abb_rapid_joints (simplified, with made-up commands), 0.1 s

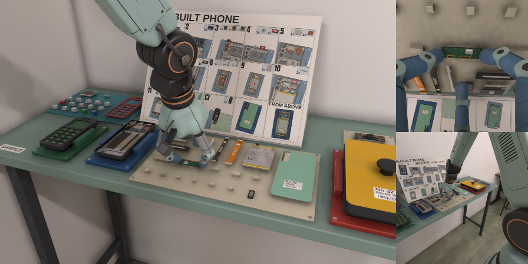R joints 11 18 114 17 21 -91, 485 -78 25, 31 1 -95, 38 91 14, 49, tips 0 -33 147, 28 16 147, -28 16 147. Torso joints 211. Camera -39 -345 397, 79 38 -48, 42 -91 -2
MoveAbsJ [10.8,18.0,114.3,16.8,20.6,-91.2], v10, fine, tool0;
g_MoveTo 49.4;
Set_thumb [0.0,-32.9,146.7];
Set_index [27.9,16.3,147.0];
Set_middle [-28.4,16.3,146.9];
Set_torso [211.3];

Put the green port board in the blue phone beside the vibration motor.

g_MoveTo 44.6;
Set_thumb [0.0,-30.9,145.7];
Set_index [24.9,14.3,146.0];
Set_middle [-25.9,14.8,145.9];
